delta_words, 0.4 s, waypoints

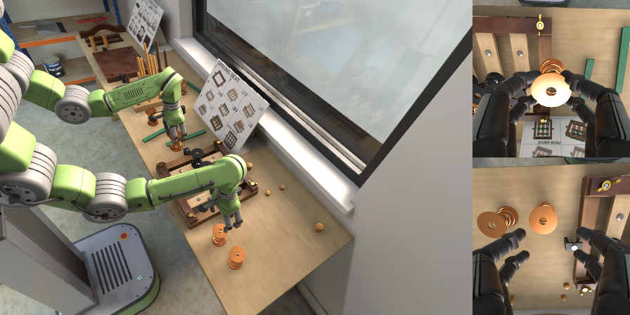R 32 779 416, 0 100 1, -55 0 84, 68, tips 18 -42 146, 18 42 147, -18 41 146, -18 -42 147. L -177 741 747, 0 100 1, -55 0 84, 24, tips 19 19 145, 18 -21 145, -18 -20 145, -18 21 145. Base. Camera 911, 7 75 66, 100 -9 0

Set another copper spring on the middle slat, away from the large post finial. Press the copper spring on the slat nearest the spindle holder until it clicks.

R right 1 down 1 away 1 tipaway 0 close 1t500500500i500500500m500500500r500500500 L right 1 down 1 away 1 tipaway 0 close 15t499476488i502535483m502536481r502467484 B472481499
